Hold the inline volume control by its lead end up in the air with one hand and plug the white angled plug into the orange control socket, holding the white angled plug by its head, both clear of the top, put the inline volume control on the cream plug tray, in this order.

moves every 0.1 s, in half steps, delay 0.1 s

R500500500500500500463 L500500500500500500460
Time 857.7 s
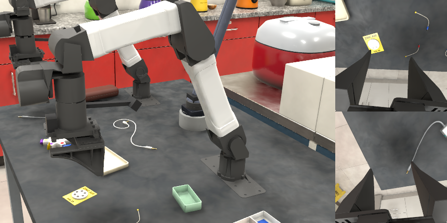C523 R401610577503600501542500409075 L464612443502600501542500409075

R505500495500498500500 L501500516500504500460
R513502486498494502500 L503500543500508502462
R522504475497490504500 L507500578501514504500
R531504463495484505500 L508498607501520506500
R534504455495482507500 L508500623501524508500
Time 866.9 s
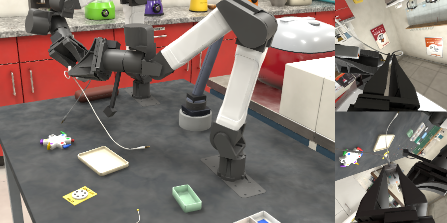C523 R442595539543551426578438502022 L435586516405505531470456416006

L499506504500500500500
L499510508502502500500
L500512512506502501500
L502512514508504499500
L501512516508504499500
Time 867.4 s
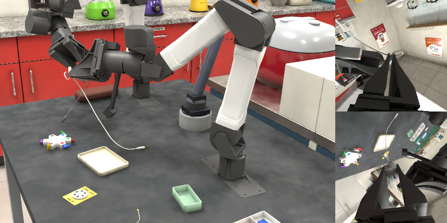C523 R442595539543551426578438502022 L435588518405504532469458415006

L501512516508504499500
L503512519508504499500
L505510519506504499500
L505510517
L504508515
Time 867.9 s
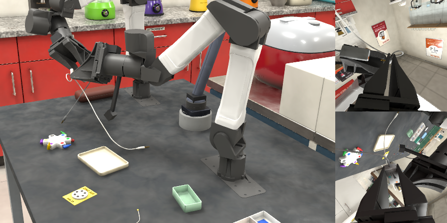C523 R442595539543551426578438502022 L435590521406503535466463413006

L502508511
L503506507
hold
hold
hold
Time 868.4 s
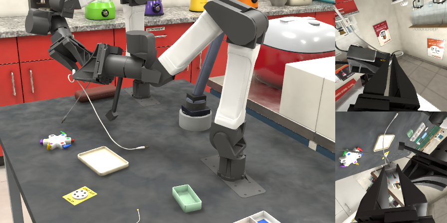C523 R442595539543551426578438502022 L436591523407503536466463414006

L502506502504498501500
L503508505506498501500
L505508505504498499500
L503504505
L502504502
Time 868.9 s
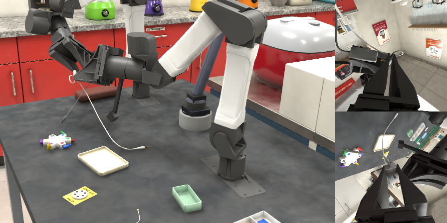C523 R442595539543551426578438502022 L436592524406502535466465413006

hold
hold
L502504502
L504506503
L504506503502500500500
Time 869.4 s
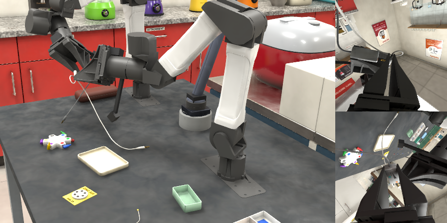C523 R442595539543551426578438502022 L437592524406502535466465413006

hold
hold
hold
L501504504
L501504506
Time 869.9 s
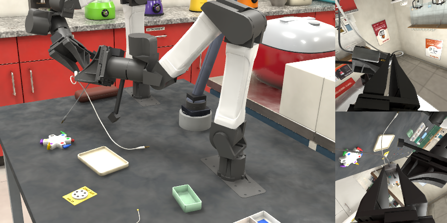C523 R442595539543551426578438502022 L437592525406502535466465412006

L501506506
L501504506
R501496496496500501500 L502506511500502498500
R499492494493500503500 L506510515500504498500
R500490490 L509512520501506496500
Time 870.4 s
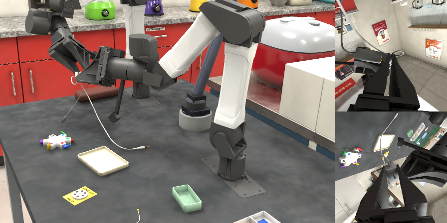C523 R442595539543551425578438502022 L437593526406502535466465412006

R498488489491498503500 L512516524499510496500
R496486489 L510516524
R498486489491498505500
L510516522
hold
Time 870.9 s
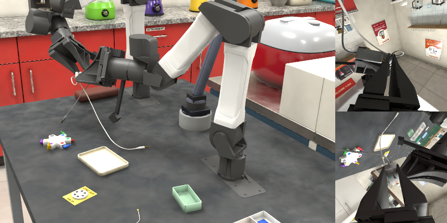C523 R442595539543551425578438502022 L437593526406502535466465413006

R496484487489498504500 L512518526499512494500
R490474478483498507500 L523532546498522489500
R483464467474496512500 L537548569497534483500
R477452458464494518500 L552562588496544477500
R470442450458492523500 L567576607494552473500
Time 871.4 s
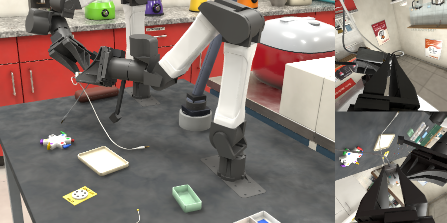C523 R442595539543550425578438503022 L438594527407502536465466413006

R467430442451490526500 L583592622492562466500
R462418435444490531500 L598606638490570462500
R457406428437488534500 L614618651491580456500
R455396421431486539500 L630630666490588452500
R451384417424484542500 L645642677489596447500
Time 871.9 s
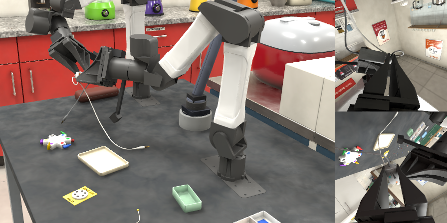C523 R442594538543550424579438504022 L439594529407502538464466413006

R448376412419482545500 L657652685487602443500
R448374412417482547500 L661654686488604441500
hold
hold
R449376408419482547500 L656648679488602441500
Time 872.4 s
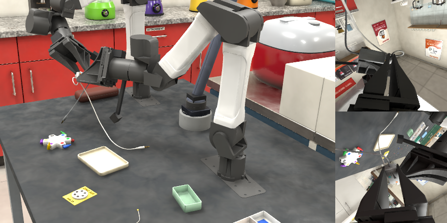C523 R442594539543550424578438503022 L439594530408502538464466414006

R451390417426484542500 L637636663489592447500
R456406426435486536500 L613620647489580456500
R462420435444490531500 L594602628492566462500
R469436444455492525500 L573586608493554470500
R473452455464494520500 L555570584494542477500
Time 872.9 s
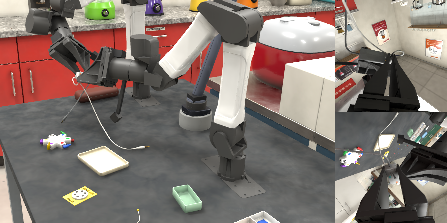C523 R442595539543550425578438503022 L439594529407502537465465413006

R479466466475496514500 L536554563495532483500
R488480478484496509500 L520536540498520489500
R497492491493498503500 L507516517499506496500
R505504505505500497500 L495500493502494500500
R514514515514500492500 L486486473503484507500
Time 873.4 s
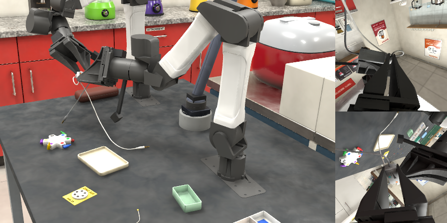C523 R442595540543551425578438502022 L438594528406501534468465412006

L486484475
R509508508507500495500 L492488488503492505500
R501498494498500500500 L502500511502504500500
R496492489493498503500 L507508521500510498500
R498492489493498503500 L505510519
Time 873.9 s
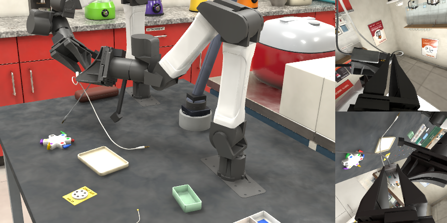C523 R443596540543552426578437501022 L438593527405501532470465411006

L503508517500508498500
hold
hold
R494488487491498503500 L507512517497512493500
R491484482487498506500 L509516520498516489500
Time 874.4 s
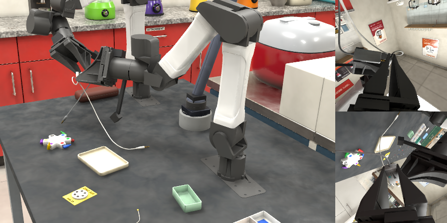C523 R443596540543552426578437501022 L437593527405501532470465411006

R492480478485498506500 L514518525497516483500
R492478478485496508500 L519522532493514479500
R492478478483496507500 L522524538492514474500
R490476476 L525528543492514474500
R490472476481496507500 L530532550494518477500
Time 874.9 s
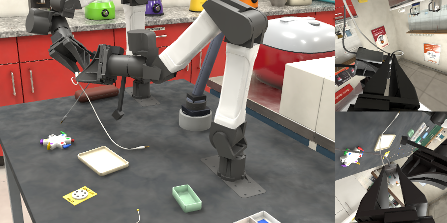C523 R442595539542551425579438502022 L438593527406511531467466412006

R490470474478496508500 L531534556497522479500
R490470474 L531536558499526482500
hold
hold
R482456462469494515500 L548550577499538480500
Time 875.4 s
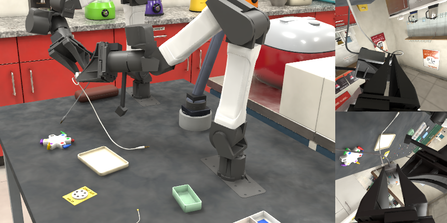C523 R442595539542551425579439502022 L438594527406516530467465412006

R472440451458492521500 L566566602501552472500
R466426439449490526500 L586582626500564465500
R461410429440488532500 L609598646501576458500
R455394421429486539500 L630612664500588451500
R450380412420482543500 L650626680501600445500
R447366406412480550500 L670638691500608439500
